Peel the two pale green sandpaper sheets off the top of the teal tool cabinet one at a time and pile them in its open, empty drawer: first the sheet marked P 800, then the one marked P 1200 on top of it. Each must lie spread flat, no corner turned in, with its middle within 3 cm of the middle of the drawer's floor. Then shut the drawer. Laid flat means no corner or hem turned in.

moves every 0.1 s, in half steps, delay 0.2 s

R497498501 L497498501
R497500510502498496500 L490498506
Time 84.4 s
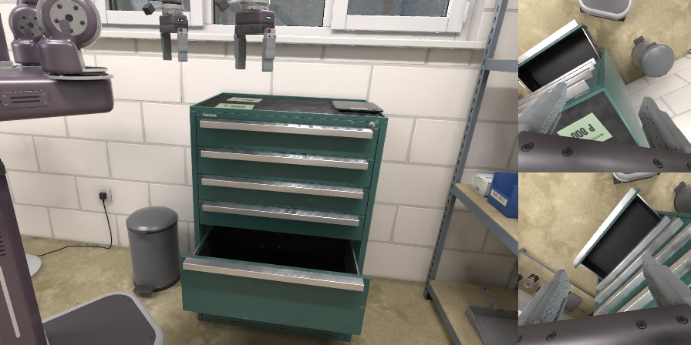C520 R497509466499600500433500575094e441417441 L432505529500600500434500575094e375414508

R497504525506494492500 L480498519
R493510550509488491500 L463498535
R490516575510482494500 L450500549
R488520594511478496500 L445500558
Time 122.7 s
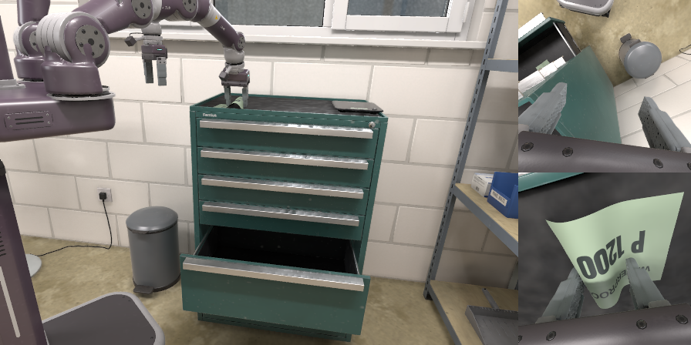C520 R480546561504596527402499519055e445467489 L407527555500600500434500575094e368425518

R498482495501500498492
R498470495504500497500
R497464492504500495500
R497464492
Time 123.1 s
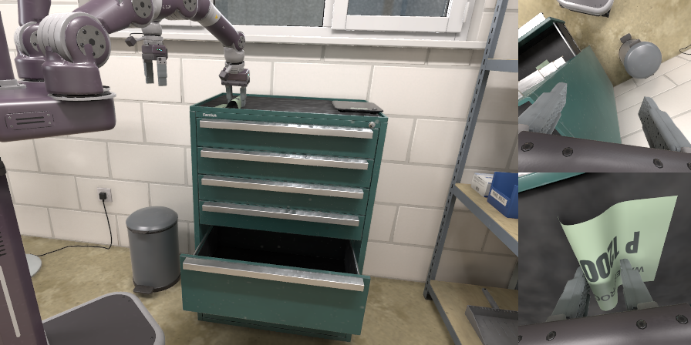C520 R480545561504596527402499519041e445465489 L407527555500600500434500575094e368425518

R496464489
R497460483
R497452474
R494444466
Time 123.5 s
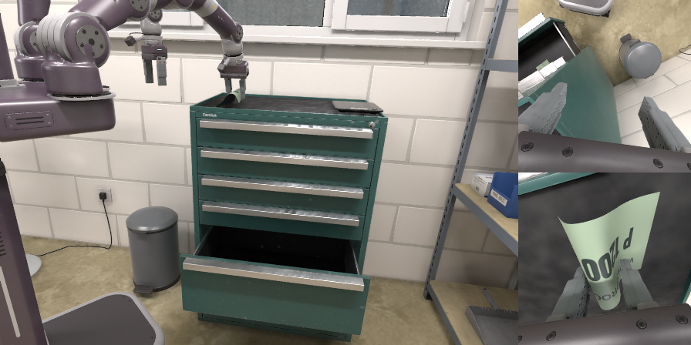C520 R480538560506595529402500519041e443459486 L407527555500600500434500575094e368425518

R495444455500504500500
R501450443497512501500
R509462431494520504500
R517474424492526507500
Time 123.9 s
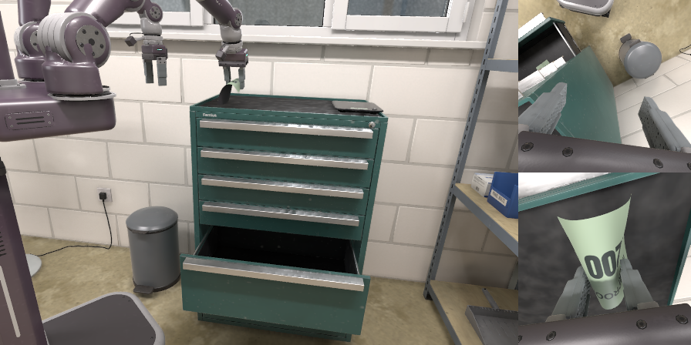C520 R479528554506595530402500520041e441449480 L407527555500600500434500575094e368425518

R521486419489532508500
R524496418489534508500
R525502416490536506500
R525504416491536505500
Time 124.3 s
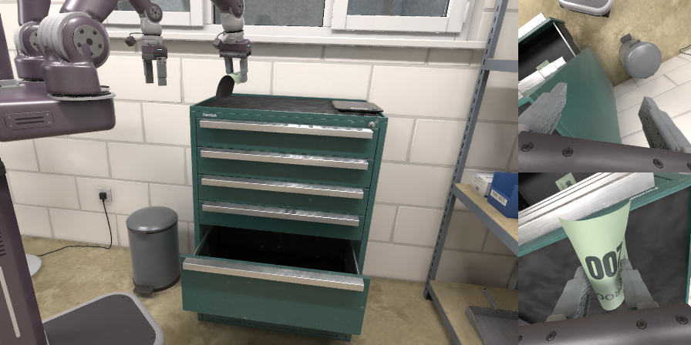C520 R483522539507597524407498537041e440441472 L407527555500600500434500575094e368425518

R526506415491536505500
R528508416491538505500
R527512417493538505500
R527516417493538505500
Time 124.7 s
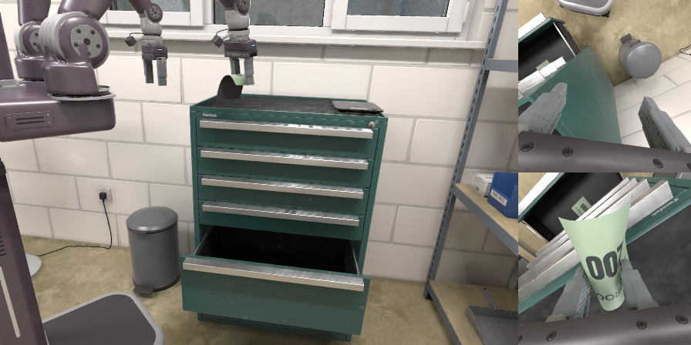C520 R489522523509598516419498559041e441437465 L407527555500600500434500575094e368425518

R524518418491536505500
R524516423492534503500
R520514436495528502500
R514512453496520503500 L498498499
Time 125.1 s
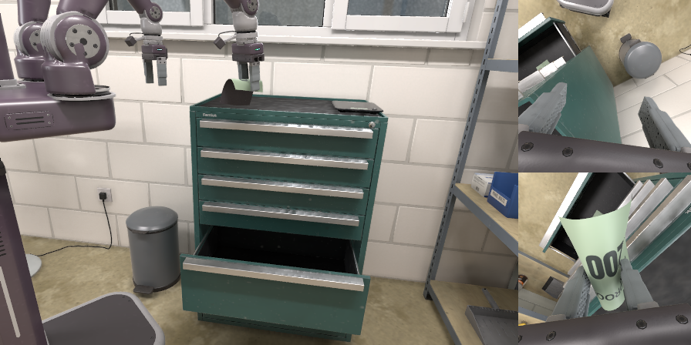C520 R495526506508599509438498578041e444435459 L407527555500600500434500575094e368425518

R508506470496512503500
hold
R497500496498502499500
hold
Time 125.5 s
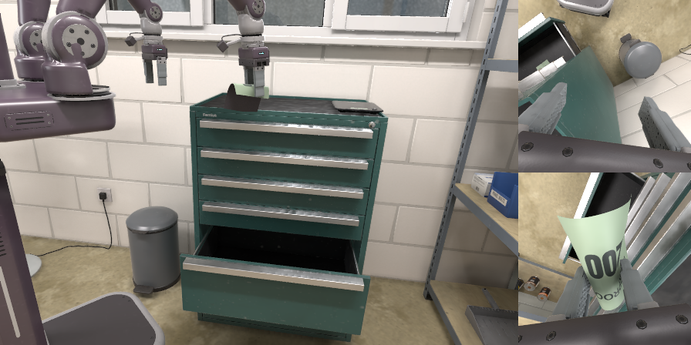C520 R498528496507600505451500587041e446435456 L407527555500600500434500575094e368425518

R498498499
hold
R498500499 L498500499
R498504499e502506501 L498504499e502508501
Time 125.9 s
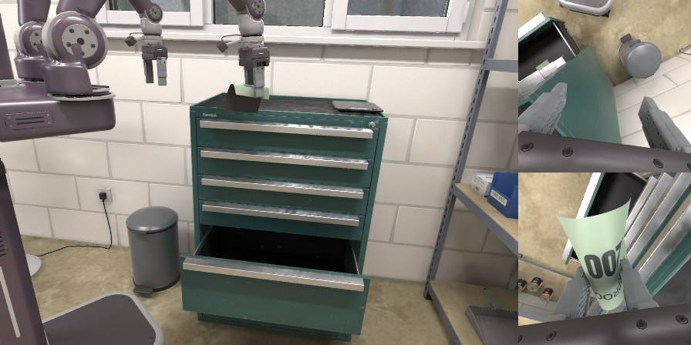C520 R498528496508600504452501588041e446435456 L407527555500600500434500575094e368425518

R498510499e500514500 L498512499e502514501
R498518499e500522500 L498518499e500522500
R498524499e500528500 L499524497e500528500
R498530499e500534500 L499530497e500534500
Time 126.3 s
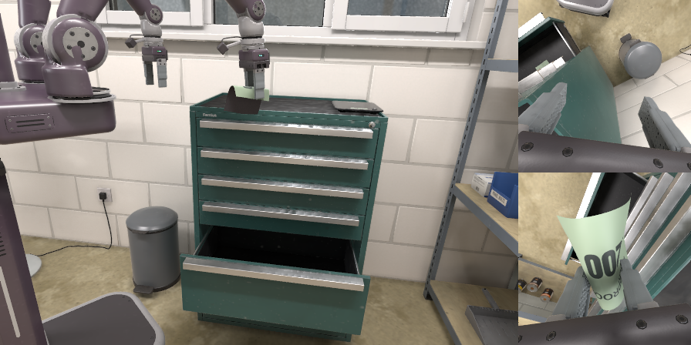C520 R498530496508600504452501588041e446436456 L407529555500600500434500575094e368426518

R499538497e500540500 L498536499e502540501
R499544497e502544501 L498544499e501544503
R498550499e504546502 L498550499e505546504
R498548499e503546504 L498548499e505546504
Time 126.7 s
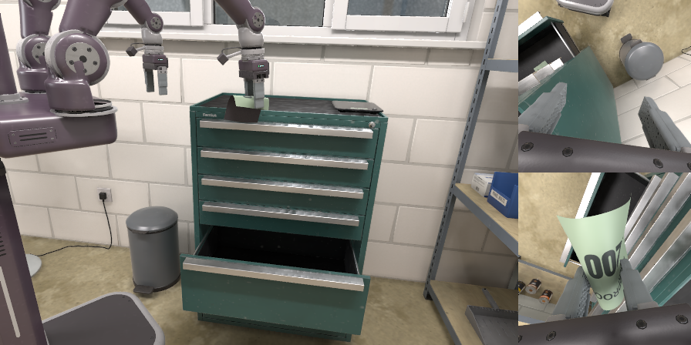C520 R498538495508600504452501588041e446443456 L407536555500600500434500575094e368433518

R498546499e502546501 L498546499e504546502
R498544499e500546500 L498544499e502546501
R498544499e502544501 L498544499e502546501
R498540499e500542500 L498540499e500544500
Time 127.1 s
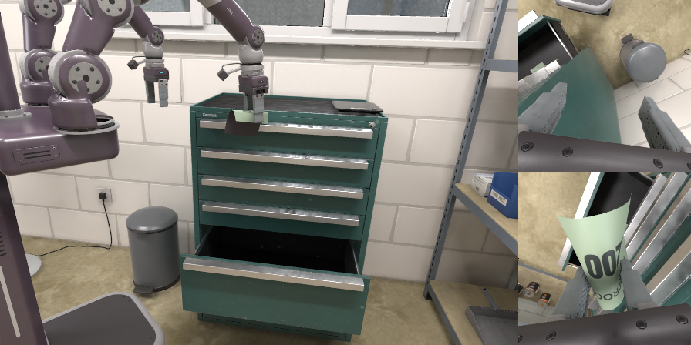C520 R498548496508600504452501588041e447453456 L407547555500600500434500575094e368443519

R498538499e500544500 L498540499e500542500
R498540499e500544500 L499542497e502542501
R498540499e500542500 L499540497e502542501
R498542499e502542501 L498540499e502542501
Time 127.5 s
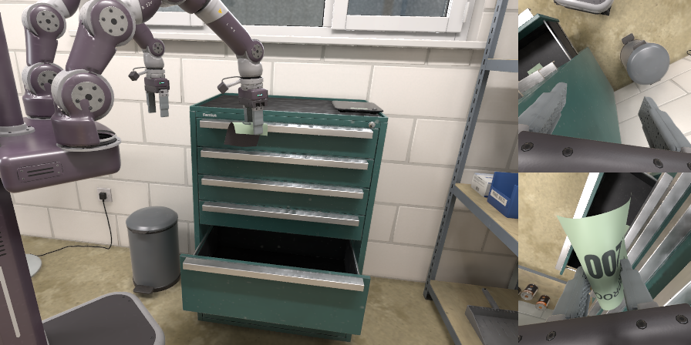C520 R498557496508600504452501588041e446462456 L407556555500600500434500575094e368452519

R498540499e502542501 L498540499e502542501
R498540499e502542501 L498540499e502542501
R498536499e500542500 L498538499e502542501
R499538497e500542500 L498538499e500542500
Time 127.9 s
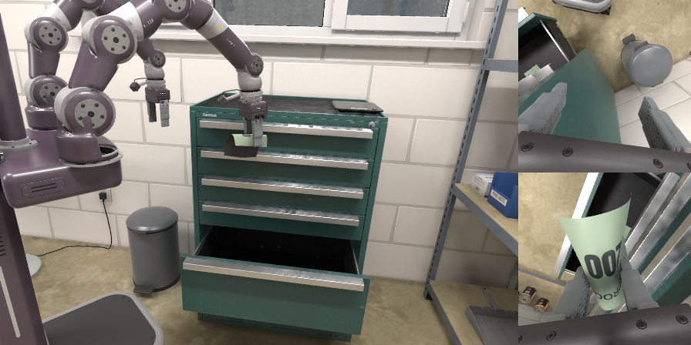C520 R498566496508600504452501588041e447471457 L407565555500600500434500575094e369460519

R499540497e500544500 L498540499e500544500
R498542499e502544501 L498542499e502544501
R498542499e502544501 L498544499e502544501
R498542499e502544501 L498542499e502544501
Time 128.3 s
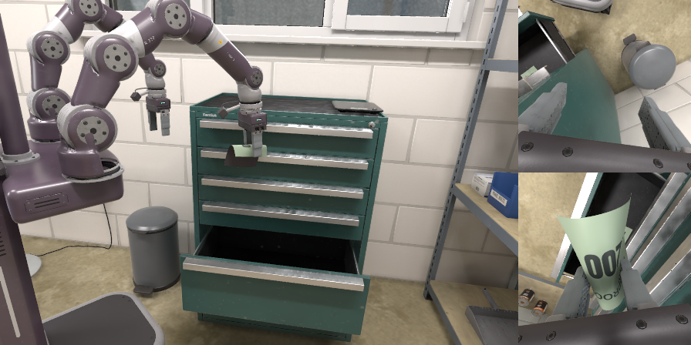C520 R498574495508600504452501588041e447479456 L407573555500600500434500575094e368469519

R500538500e500542500 L500538500e500542500
R498538499e500542500 L498538499e500542500
R498540499e500542500 L499540497e502542501
R498540499e502542501 L498540499e502542501
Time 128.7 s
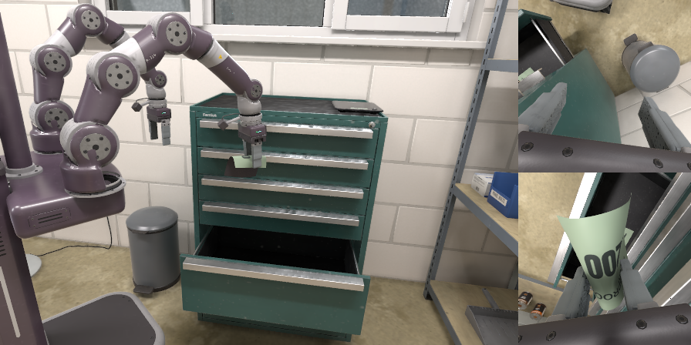C520 R498583496508600504452501588041e447488456 L407582555500600500434500575094e368478519

R500538500e502542501 L498540499e502542501
R498538499e500542500 L498538499e500542500
R498540499e500542500 L498540499e502542501
R498540499e500542500 L498540499e502542501
